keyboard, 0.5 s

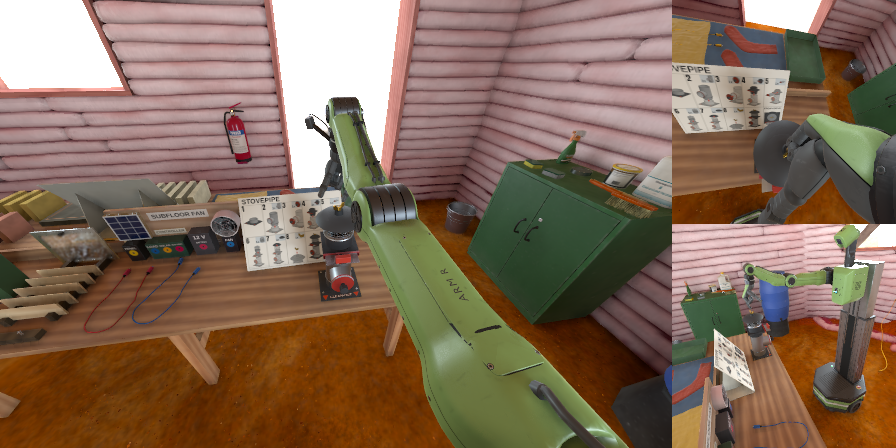R -19 315 579, -30 86 -41, 35 51 79, 38, tips 15 -13 123, 20 42 63, 5 40 64, -12 103 122. Base. Head -18 36. Camera 732, 0 59 81, 100 0 0

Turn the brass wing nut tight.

> d28 f8 s11 i2 q57 l8 x1
